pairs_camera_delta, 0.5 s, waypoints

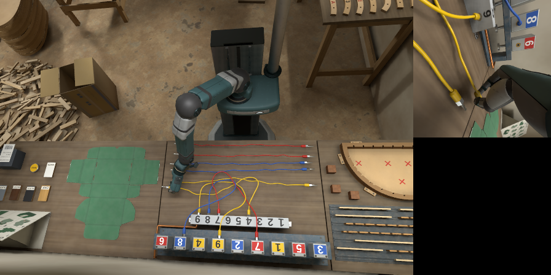R -191 268 1392, -46 33 82, -9 91 -41, 1, tips 13 35 123, 16 58 124, 7 44 65. Base. Camera 1388, -14 -37 -92

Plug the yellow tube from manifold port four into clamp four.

position x=+44 y=-110 z=-5 rotation rx=+4.5 ry=-2.5 rz=-0.3 grip=-1 thumb thumb_x=+2 thumb_y=+16 thumb_z=-5 index index_x=+2 index_y=-14 index_z=-5 middle middle_x=+0 middle_y=+1 middle_z=-2 | base forward=+0 left=+0 turn_left=+0.0
